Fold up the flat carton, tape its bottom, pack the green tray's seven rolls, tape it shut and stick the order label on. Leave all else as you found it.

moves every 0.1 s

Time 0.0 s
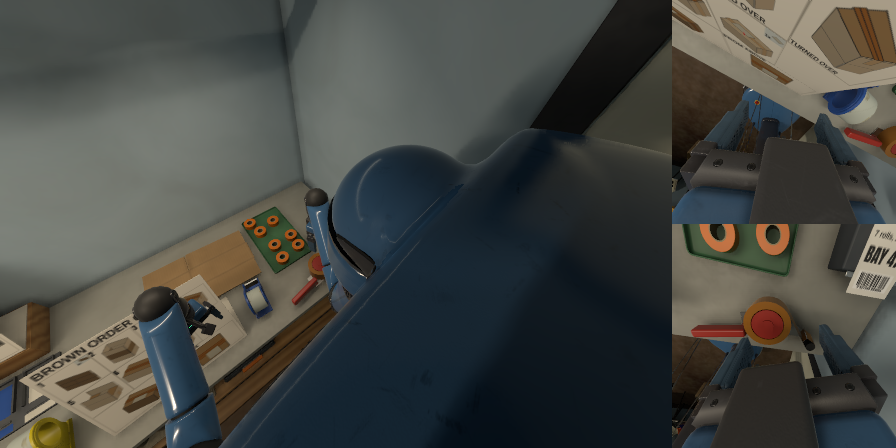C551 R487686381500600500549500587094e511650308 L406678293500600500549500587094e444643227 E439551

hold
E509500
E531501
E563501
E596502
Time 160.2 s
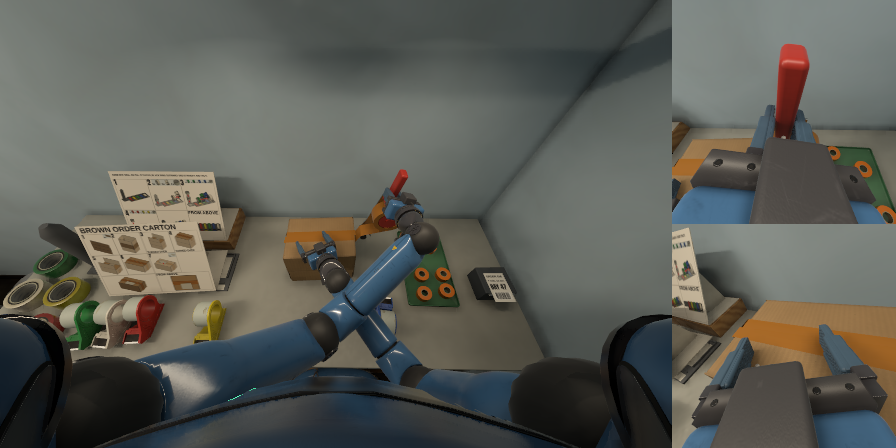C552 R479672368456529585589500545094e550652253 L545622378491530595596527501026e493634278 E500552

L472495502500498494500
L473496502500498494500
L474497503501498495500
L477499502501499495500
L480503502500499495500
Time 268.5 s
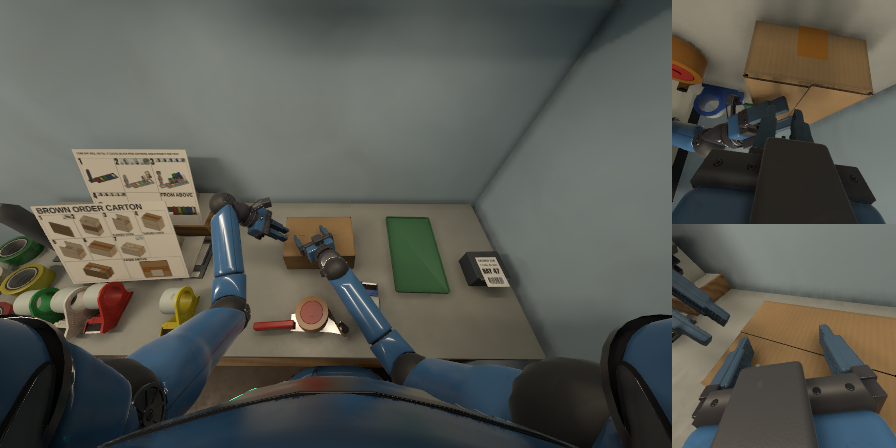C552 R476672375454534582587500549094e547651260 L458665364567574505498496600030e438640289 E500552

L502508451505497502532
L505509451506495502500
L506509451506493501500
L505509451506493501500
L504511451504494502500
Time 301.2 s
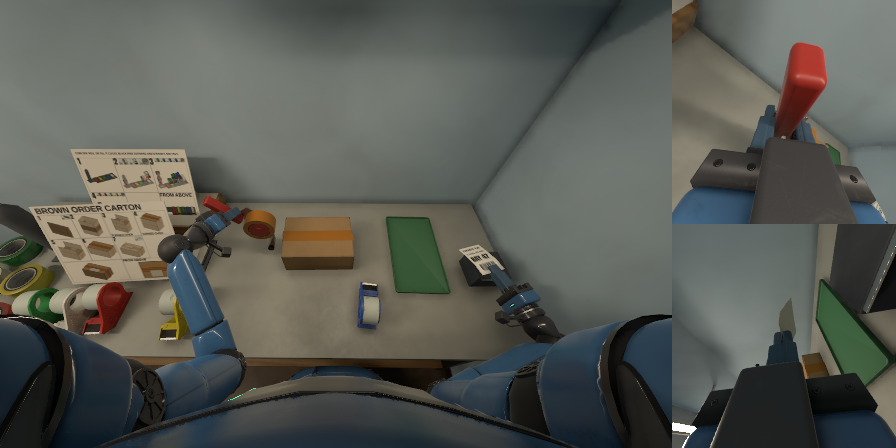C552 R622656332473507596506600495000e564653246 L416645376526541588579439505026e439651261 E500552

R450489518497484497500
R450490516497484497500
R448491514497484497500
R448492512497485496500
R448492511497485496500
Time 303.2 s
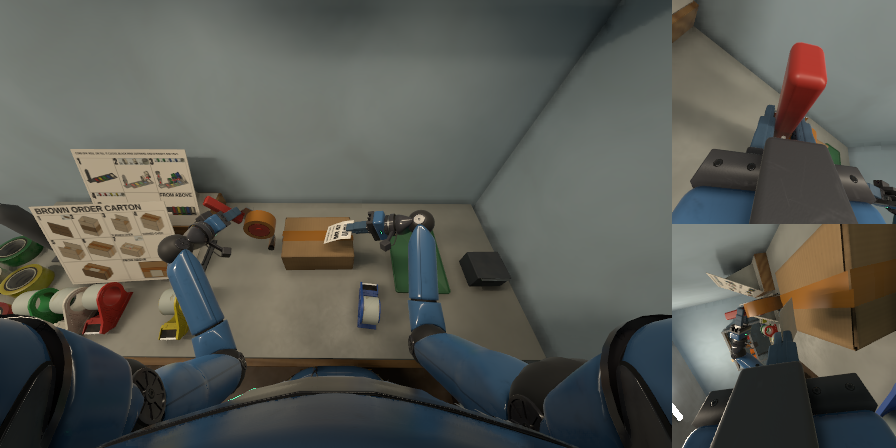C552 R510650363411541519541591494000e559648274 L416645376526541588579439505026e439651261 E500552

R449501501498488496500
R451502499498489496500
R456504497498490497500
R464507496499491498500
R480505497500495499500
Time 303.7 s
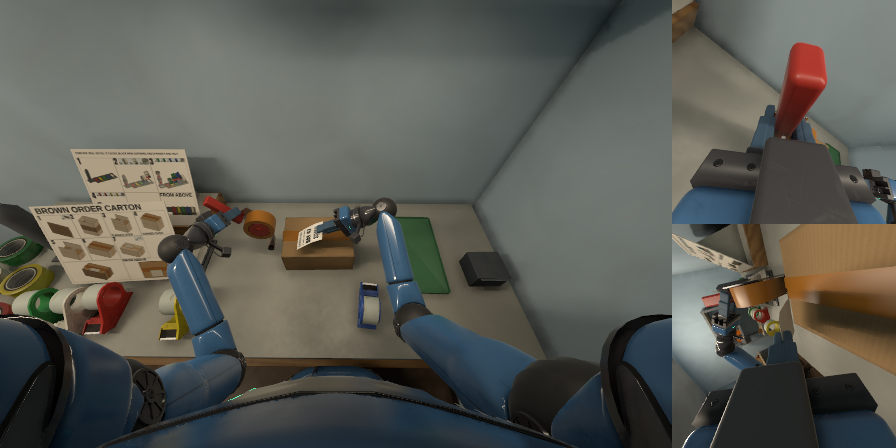C552 R486653363412547500547588500000e551643285 L416645376526541588579439505026e439651261 E500552

R495501499500499499500
R501499499
hold
hold
hold
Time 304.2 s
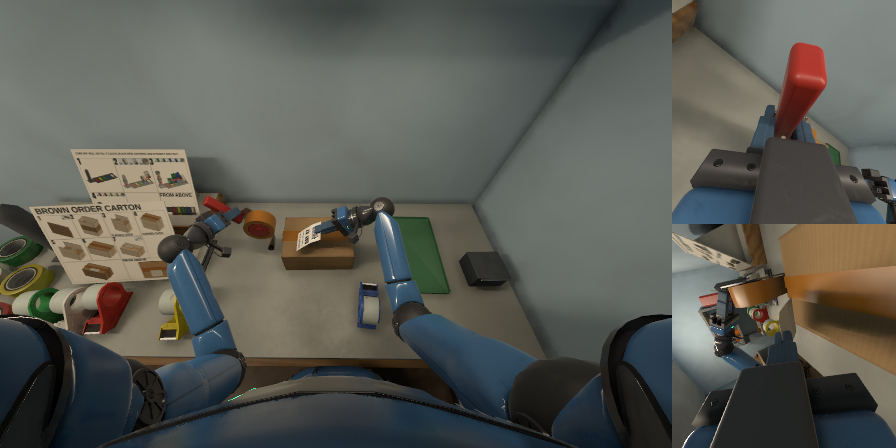C552 R486653363412547500547588500000e550642285 L416645376526541588579439505026e439651261 E500552

R503511500500500498500
R507521500500500497500
R510523500500500496500
R511522500500500495500
R511520499500500495500
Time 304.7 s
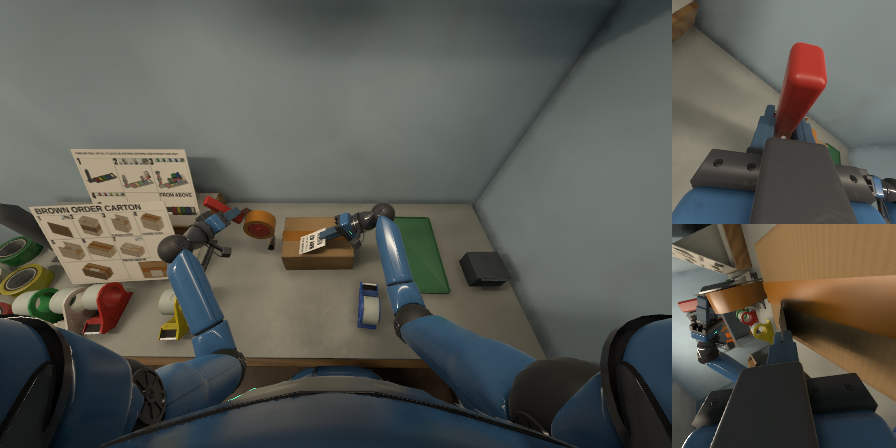C552 R490664363415553500553585500000e551643284 L416645376526541588579439505026e439651261 E500552

R510518499500500496500
R508517500500500497500
R507516500500500497514
R504509499500500498509
R502503499
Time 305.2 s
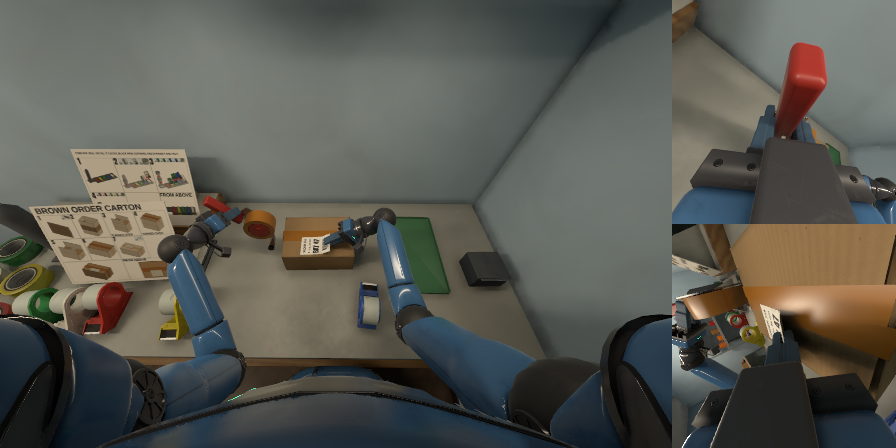C552 R494671363418557500557582500009e552643284 L416645376526541588579439505026e439651261 E500552

hold
hold
hold
hold
hold
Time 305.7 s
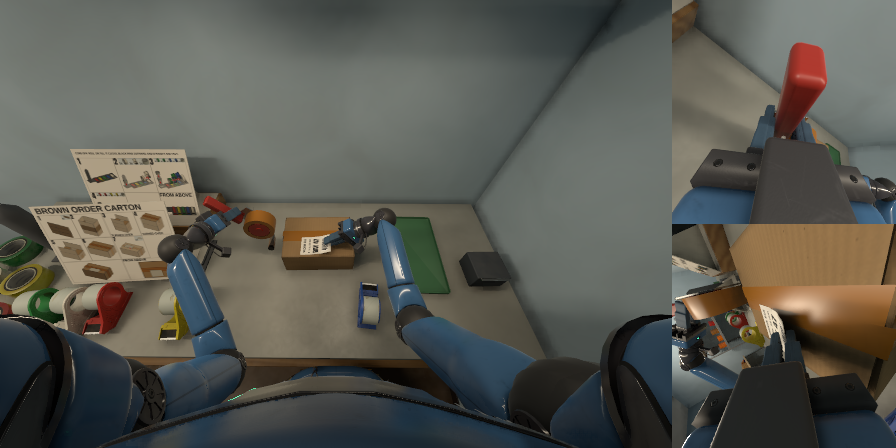C552 R494671363418557500557582500008e552643284 L416645376526541588579439505026e439651261 E500552

hold
hold
R507494499
R513490499
R514489500500500499500
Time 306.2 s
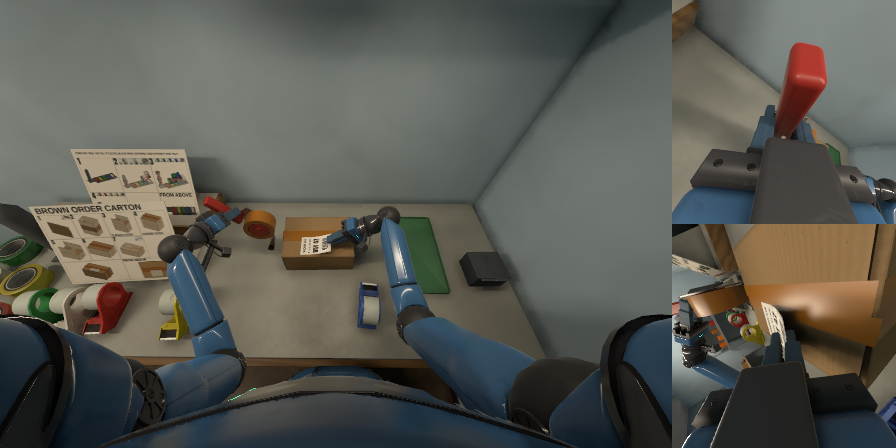C552 R497669363418557500557582500008e553643284 L416645376526541588579439505026e439651261 E500552

R512489500500500498491
R505491499500500494500
R497493499500500490500
R490495500500500487500
R487497499500500486500
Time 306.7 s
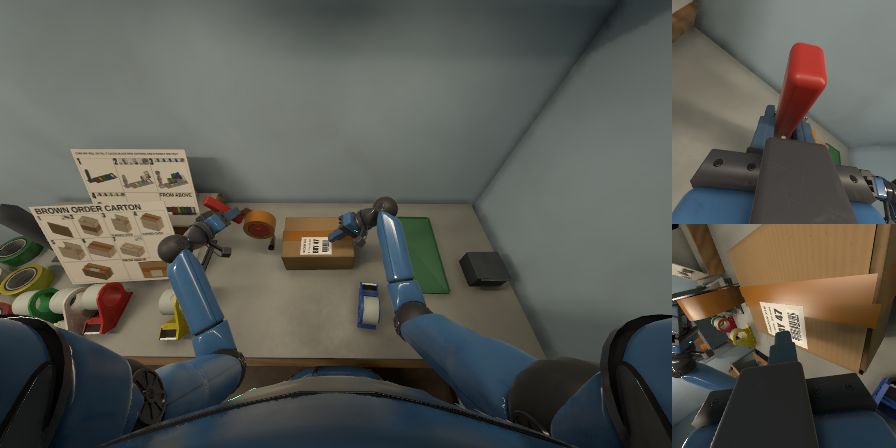C552 R497665363429570500570571500000e551642285 L416645376526541588579439505026e439651261 E500552

R488504499501500490500
R490513499
R494516499500500500500
R497514500
R499513500
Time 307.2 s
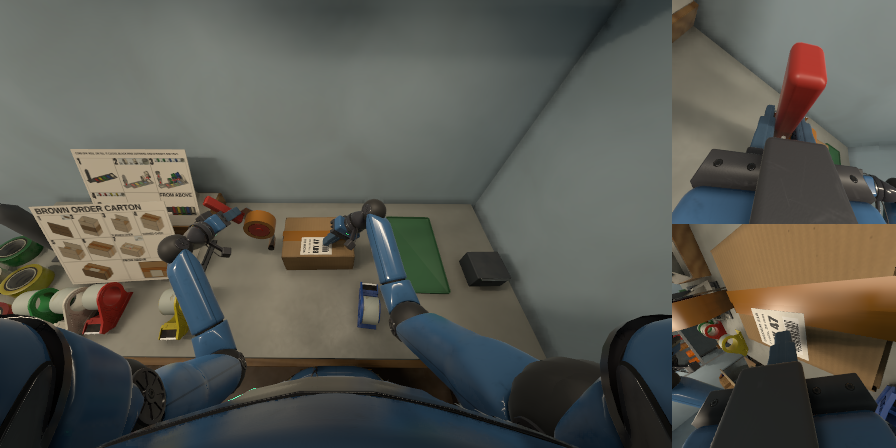C552 R492672363433574500574567500000e548642286 L416645376526541588579439505026e439651261 E500552

R499510499
R495498499
R491487499
R485487500
R482493500
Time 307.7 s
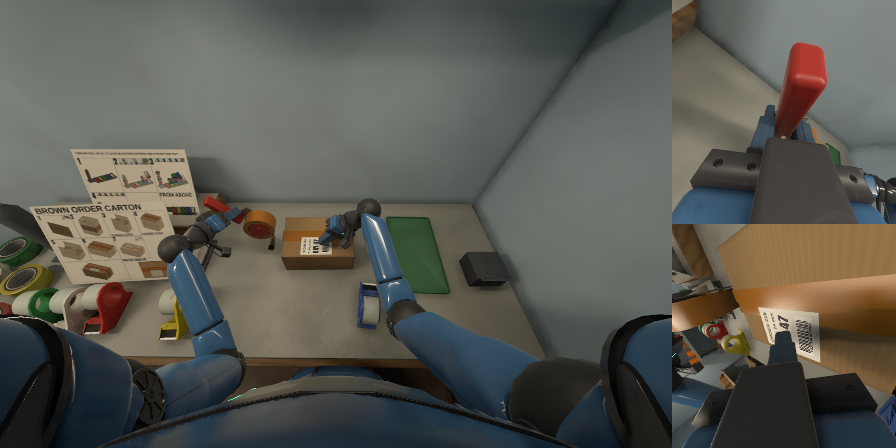C552 R488670363433574500574567500000e547641286 L416645376526541588579439505026e439651261 E500552

R484501500
R488507499
R493510499
R497510499
R496499499
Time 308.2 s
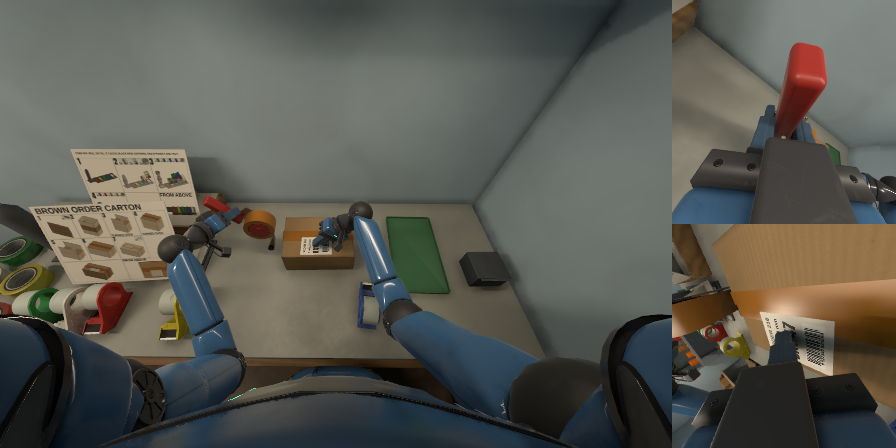C552 R483674363433574500574567500000e544641286 L416645376526541588579439505026e439651261 E500552

R492487500
R486487500
R482493499
R483501499
R487506500
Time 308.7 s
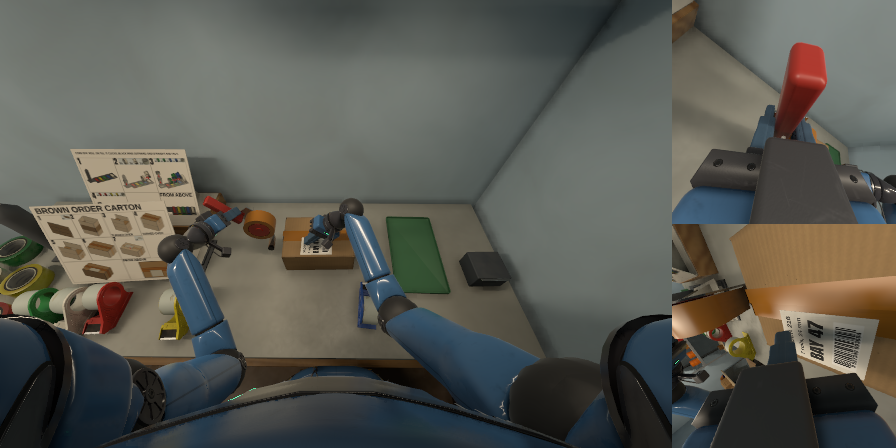C552 R475670363433574500574567500000e541639288 L416645376526541588579439505026e439651261 E500552

R493510499
R498509499
R501493499
R501472500
R504458500
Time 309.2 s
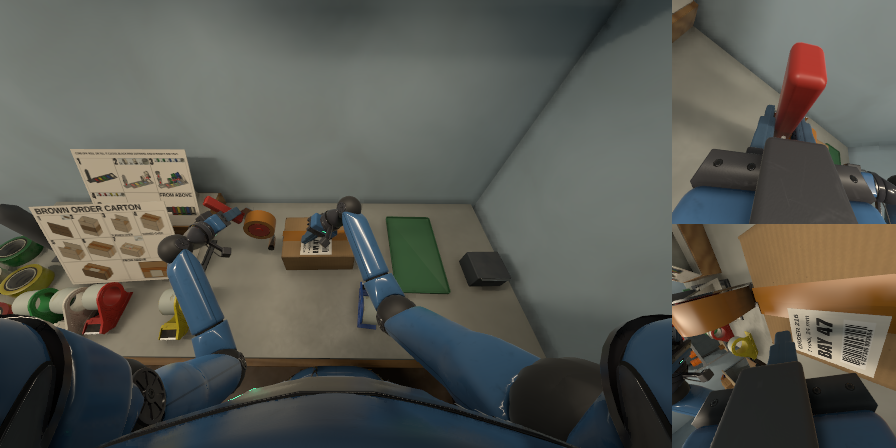C552 R474665363433574500574567500000e540639289 L416645376526541588579439505026e439651261 E500552

R507457499
R506472499
hold
hold
hold
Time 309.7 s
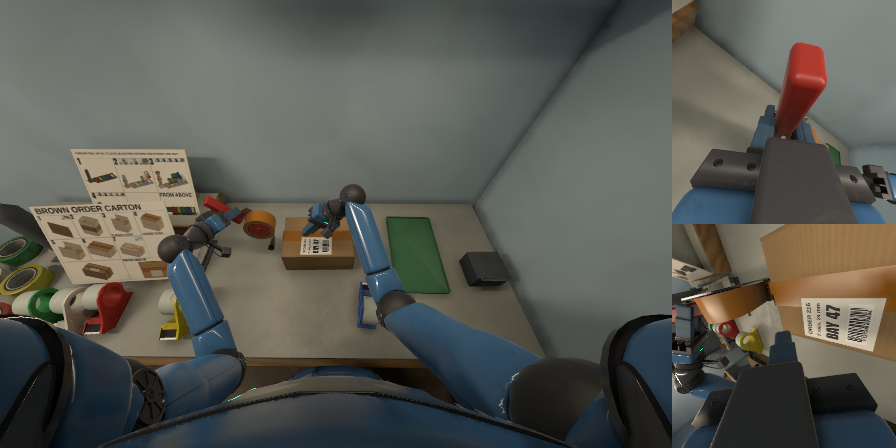C552 R476656363433574500574567500000e540638291 L416645376526541588579439505026e439651261 E500552

R516486503501505500540 L500477498501499499500
R532474507501510500500 L501455497502498500500
R543473508502513500500 L511448494504497500500
R548478507502514500500 L523454492505497500500
R552482506502514500500 L535463491504498498500
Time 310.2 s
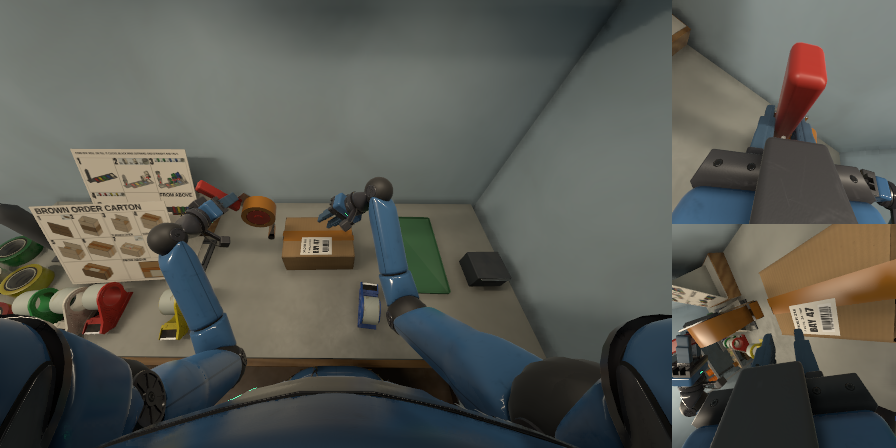C552 R495644367435574517573567487036e547640289 L422624374522537591580440505026e438650263 E500552

R553485506502515499500 L544472491503499497500
R552488505503515499500 L549482490502501496500
R552490503503515500500 L551489489501502494500
R554492502502515499500 L552496488500503494500
R555494502502515499500 L553501487499505494500
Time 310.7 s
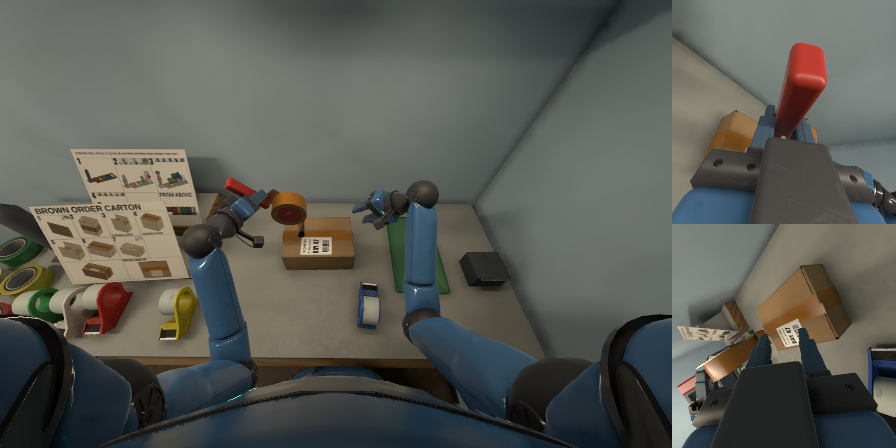C552 R525639369444573538567567469040e557643284 L450618368526534590575434503026e446652258 E500552

R555497502503515499500 L553505486498506493500
R555500502503515499500 L553508486497506493500
R555501502503515499500 L552511485496506494500
R555502502503514498500 L551513484495507494500
R555502501502514498500 L551514483495507494500
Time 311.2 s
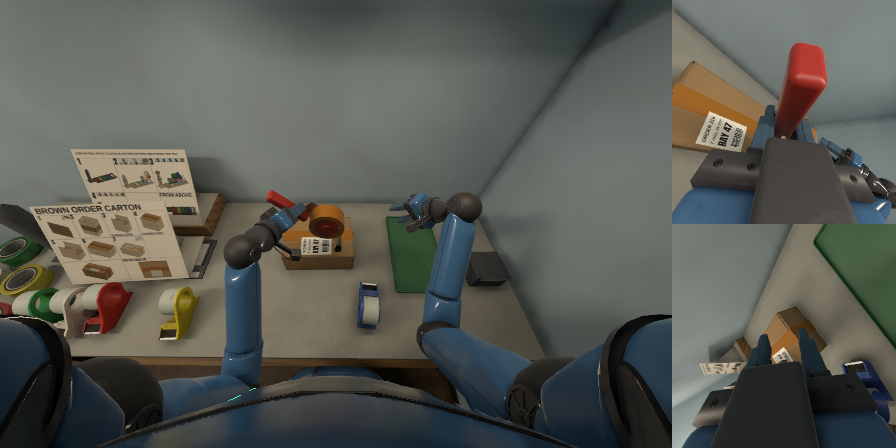C552 R555639370458572555558568456040e564646277 L478624361540537584568427500026e449653250 E500552

R554502501502514499500 L550515482495506495500
R555501500503515499500 L550517481494506495500
R556500500503515498500 L549517481494507495500
R556498500502515498500 L548518481495507496500
R551497499502514499500 L547519481495506496500
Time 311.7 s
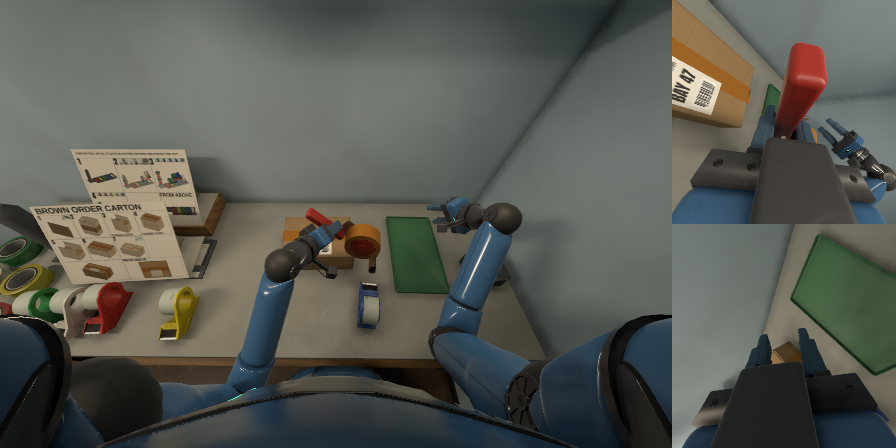C552 R586639370477570568545569444040e571647274 L506634351551542575563422500026e450653245 E500552

R531498499502509499500 L548519480494506496500
R510499500 L548519480494506497500
R500499500 L547518480495506497500
L547517480496506497500
L548516480497505497500
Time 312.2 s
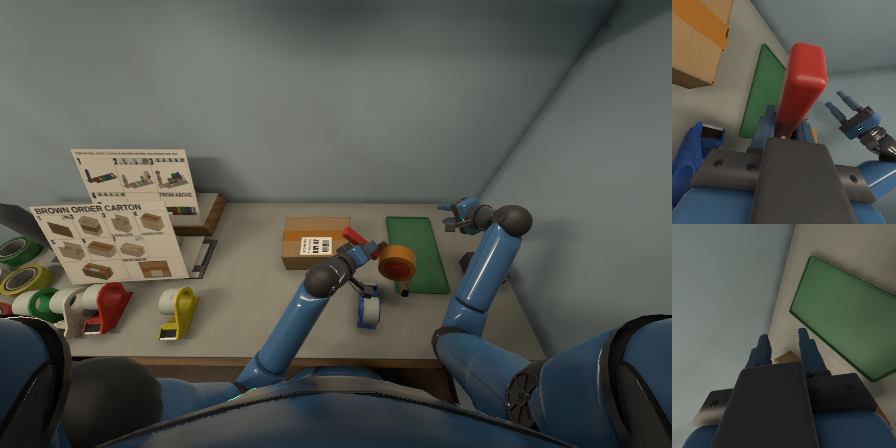C552 R591639370481569570543570443040e573646273 L529644341559546567560420501026e451653245 E500552

L548515480497505497500
L548515480497505497500
L545512482497504497500
L528506489498503497500
L509501496
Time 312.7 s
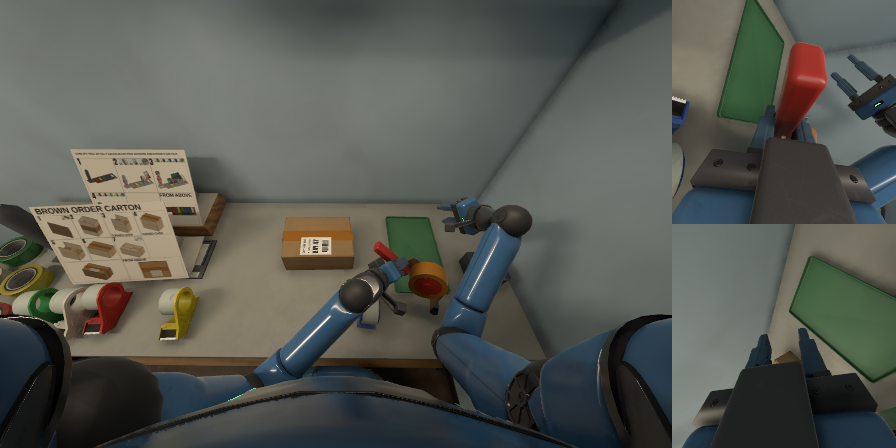C552 R591639370481569570543570443040e572646273 L553651331565546560558418501026e456652249 E500552

L500499500
hold
hold
hold
L500498499
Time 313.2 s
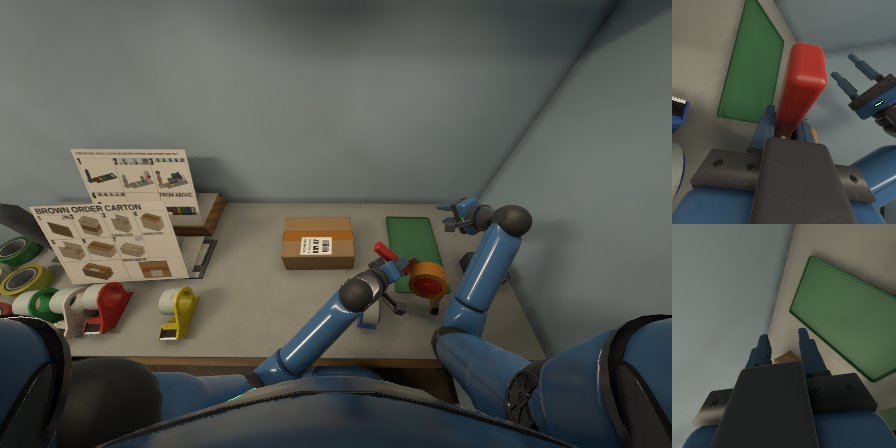C552 R591639370481569570543570443040e573646273 L553651332565546560558418500026e456652249 E500552

L500497498
hold
hold
hold
B499497500
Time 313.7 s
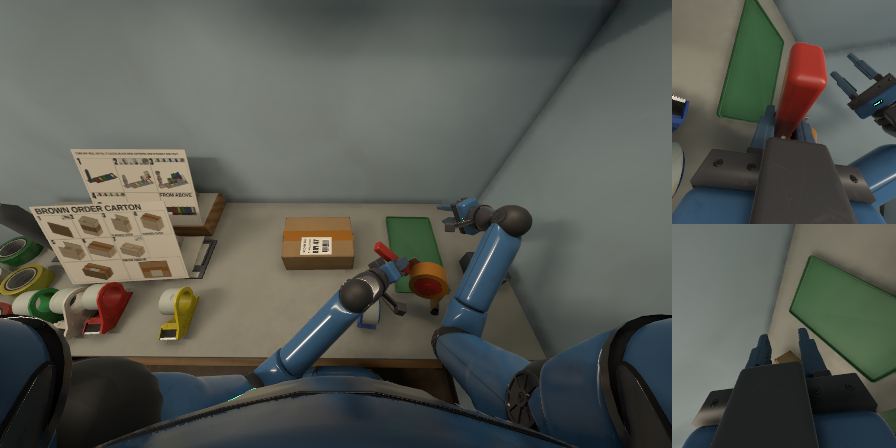C552 R591639370481569570543570443040e573646273 L553651331565546560558418500026e456652249 E500552

B495491500
B490483500
B486475500
B483469500
B480466501
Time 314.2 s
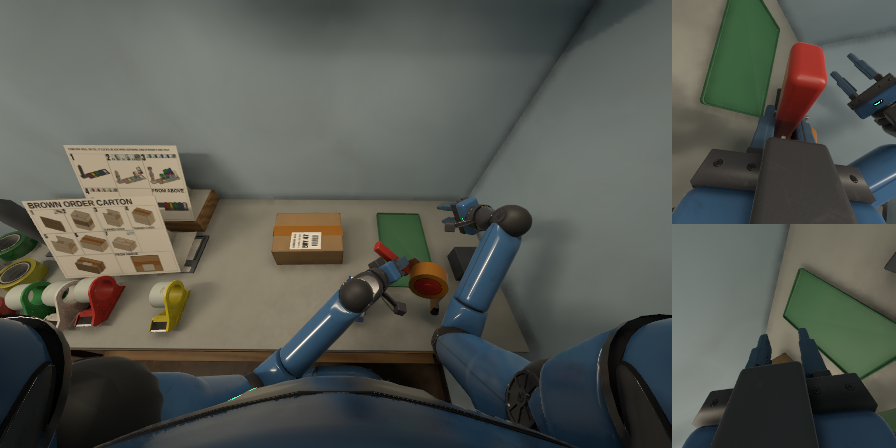C552 R591639370481569570543570443040e571646274 L553651331565546560558418500026e454652250 E500552

B480464501
B481465501
B482469501
B485475500
B490481500
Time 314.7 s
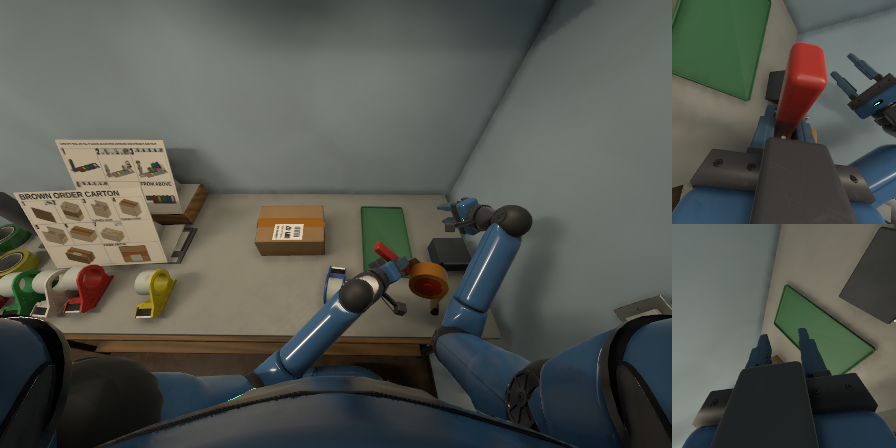C552 R591639370480569570543570443040e572646273 L552651331565546560558418500026e455652249 E500552

B495490500
hold
hold
hold
hold
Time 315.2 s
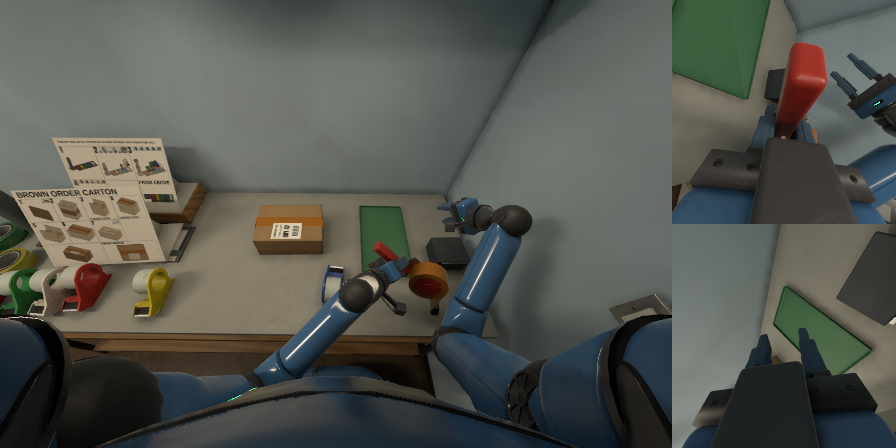C552 R591639370481569570543570443040e574646272 L553651331565546560557418501026e457652248 E500552

hold
hold
L501499499
hold
hold
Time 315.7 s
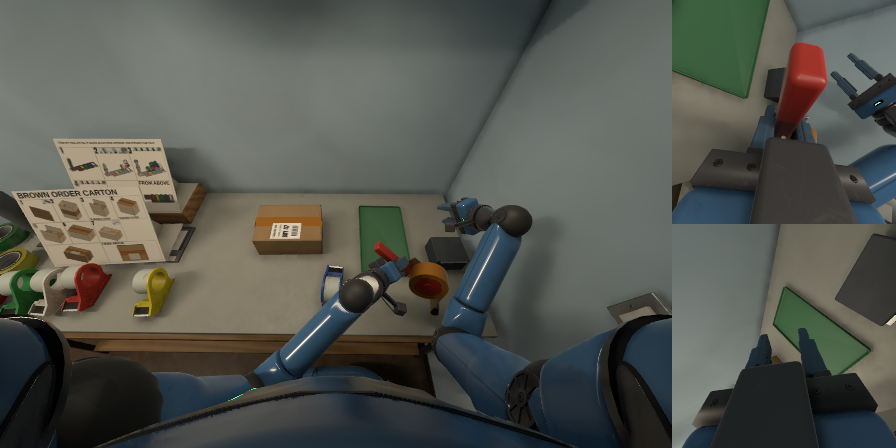C552 R591639370481569570543570443040e572646273 L553651331565546560558418500026e456652249 E500552

hold
L502513506495501501500
L504526512490501503500
L505529513489501504500
L504526511490501503500
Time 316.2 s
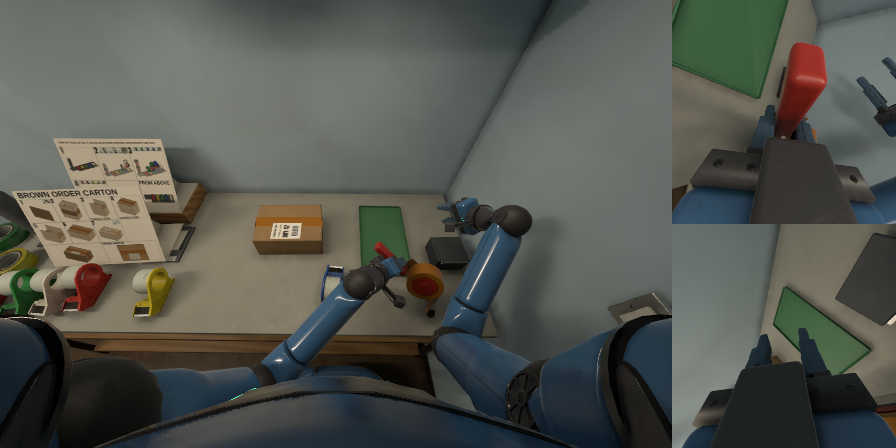C552 R591639370481569570543570443040e572646273 L554662336563557553562422510026e460652253 E500552

L502520508491498502500
L500515504490495502500
L500510499489493502500
L500507497488490502500
L500506496487489502500
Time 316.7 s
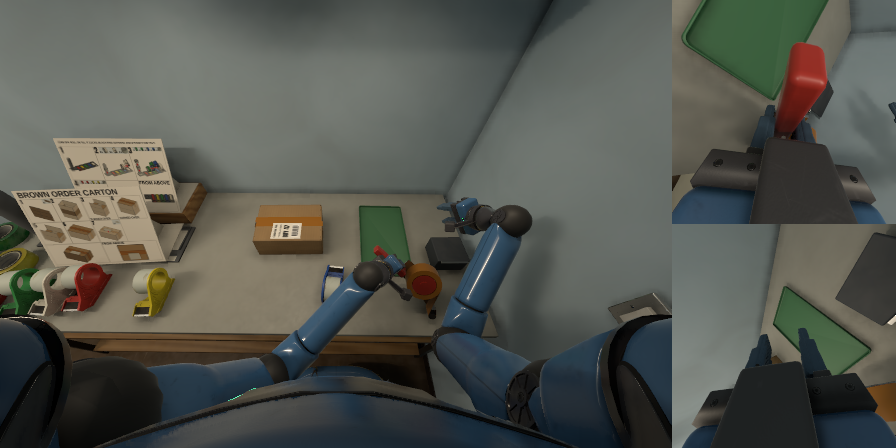C552 R591638370481569570543570443040e573646273 L555670337553571547564430533026e466650258 E500552

L499506495487489501500
L498507495487488500500
L497507495487488500500
L496508493486488500500
L496508492486488499500
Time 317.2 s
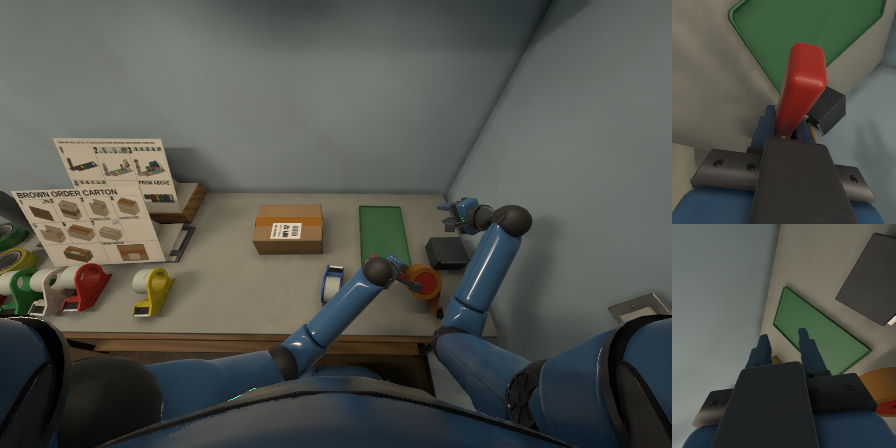C552 R591639370481569570543570443040e573646273 L553675334541583538554444563026e471648262 E500552

L497509491487488498500
L496510490487488498500
L495511489487489497500
L495511488487489496500
L495512486487488496500
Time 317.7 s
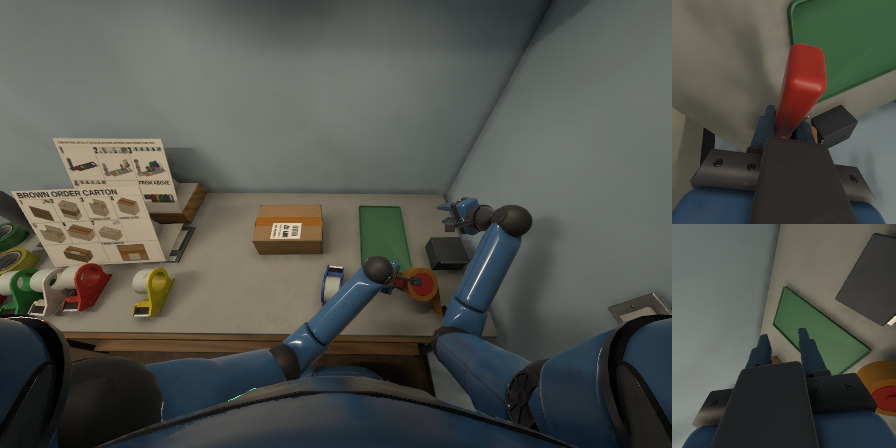C552 R591639370481569570543570443040e573646273 L551681329537589525535461585026e471648263 E500552

L496512485487488496500
L496513485487489496500
L496514484488489495500
L497514482489489495500
L498515480489488495500
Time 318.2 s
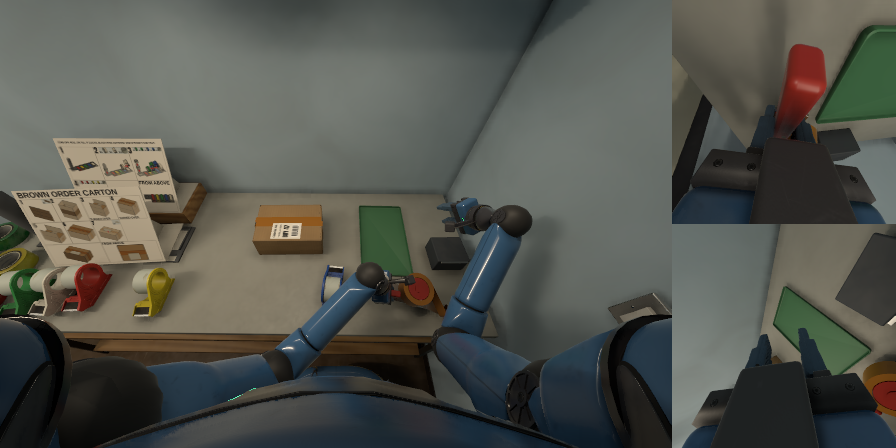C552 R591639370481569570543570443040e573646273 L549689320542590512512481598026e467650260 E500552

L498515479489488495500
L499516479489489495500
L500516478490490494500
L501515478491490494529
L500509486494493497500
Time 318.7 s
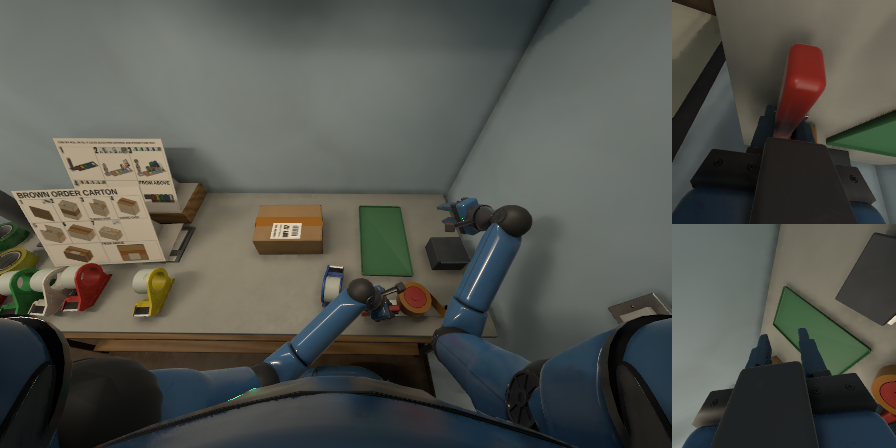C552 R591639370481569570543570443040e573646273 L550697309551586505489501599026e460652253 E500552

hold
hold
L500500500
hold
hold
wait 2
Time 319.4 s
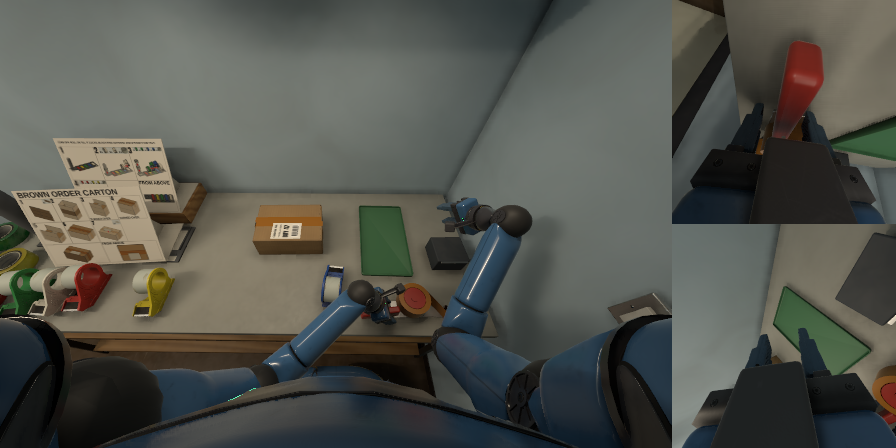C552 R591639370481569570543570443040e573646273 L550698308550586504489501599055e460652253 E500552

hold
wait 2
R485506505493501503500 L497480502
R469512510485502506500 L493460504501498499500
R462513512483503506500 L484458511502495499500
R463513512483503506500 L474465517502492499500
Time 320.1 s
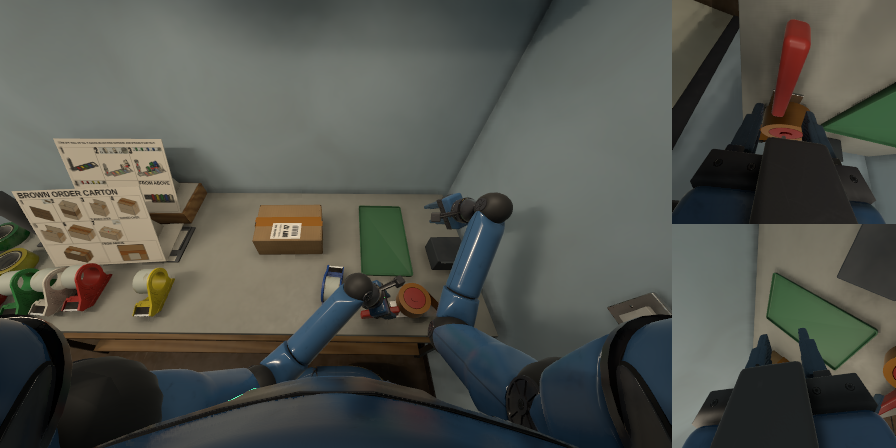C552 R580643374477579557537561430040e571644280 L546685311551586508485500599055e459652253 E500552

R463512512483503506500 L466470522503490499500
R463511511483504506500 L462474524504489499500
R462511510483504506500 L460476524505488498500
R461511510483504507500 L459476525505487498500
R461511510483504506500 L458476525505487499500
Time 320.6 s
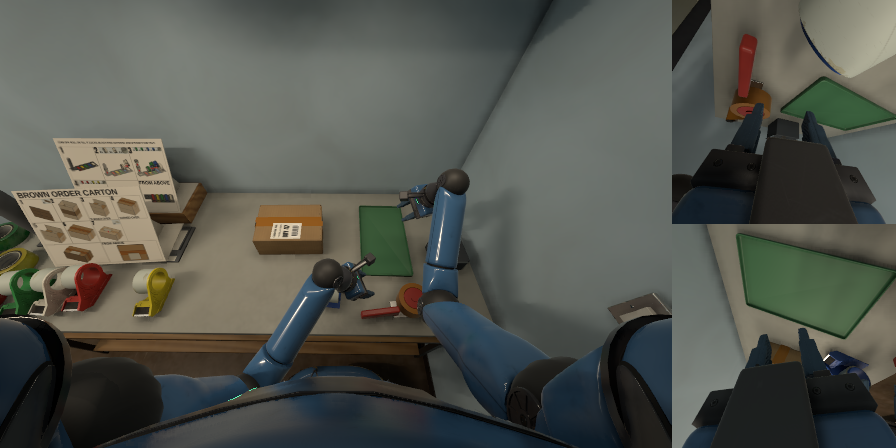C552 R560650380470590531525539411040e565637294 L526670323550583525465494593055e453653249 E500552

R461510509483504506500 L457477524505488499539
R460508507483504506500 L457478523505488499500
R460507505483504506500 L457478523506488499500
R460506503483504506500 L456479522506488499500
R460505501483503506500 L454480521506487499500
